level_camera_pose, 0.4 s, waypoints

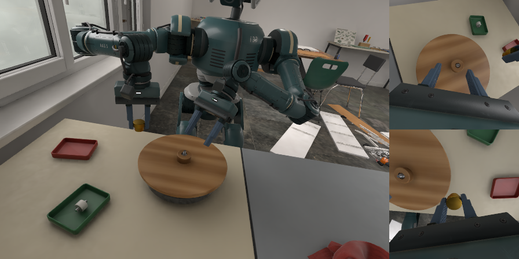R -122 320 501, 1 100 -1, -98 1 -21, 33. L 50 316 466, -41 79 -46, -76 -3 65, 60. Base. Camera 460, 7 54 84, 99 -12 0
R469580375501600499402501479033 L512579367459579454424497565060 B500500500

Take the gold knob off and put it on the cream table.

R453586381501600500400501508000 L508580365462579453423500563060
